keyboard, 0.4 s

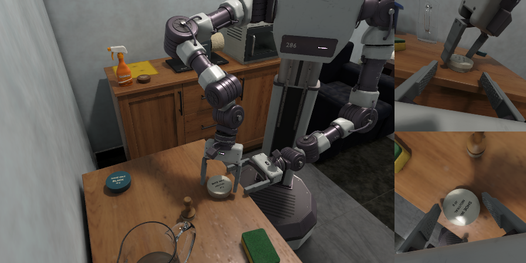R 62 609 556, -11 93 -34, -95 0 30, 94. L 129 623 593, -91 0 -42, -42 0 91, 98. Camera 642, -1 58 81, 100 1 0

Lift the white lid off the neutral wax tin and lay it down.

R> f1 x24 L> x1
